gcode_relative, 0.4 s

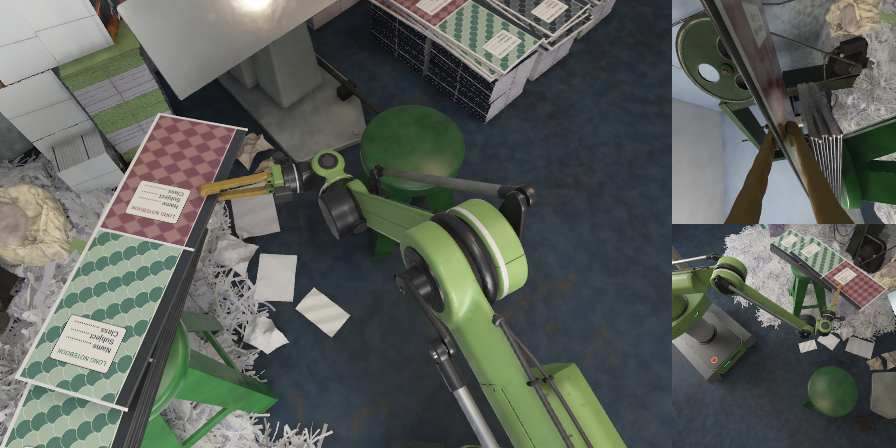R 723 707 619, -29 95 10, -8 8 -99, 5. Camera 232 352 1482, 45 9 -89, 8 -100 -6

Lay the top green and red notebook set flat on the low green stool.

G91 G1 X-5.9 Y-78.4 Z0.1 A0.0 B0.1 C-1.0 S0.5
